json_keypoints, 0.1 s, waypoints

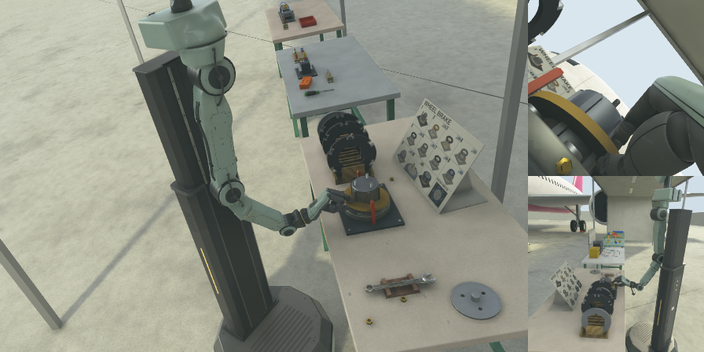R 302 316 79, 77 56 -31, 9 39 92, 0, tips 24 41 149, 22 66 149, 8 54 76, -14 52 67. Base. Camera 1037 -761 1156, -61 56 -56, 75 63 -19
{"arm": {"points": [209.4, 249.2, 116.1, 300.8, 312.3, 69.6, 302.5, 320.1, 87.9], "thumb": [23.7, 41.3, 149.3], "index": [22.0, 66.4, 149.3], "middle": [8.2, 54.3, 76.1], "ring": [-13.5, 51.7, 67.5]}, "base": [0.0, 0.0, 0.000]}

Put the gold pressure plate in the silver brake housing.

{"arm": {"points": [210.7, 247.0, 113.4, 302.0, 310.8, 67.7, 303.7, 318.5, 86.1], "thumb": [23.2, 60.8, 142.3], "index": [25.0, 50.4, 142.8], "middle": [8.1, 52.9, 76.4], "ring": [-13.5, 51.8, 67.5]}}
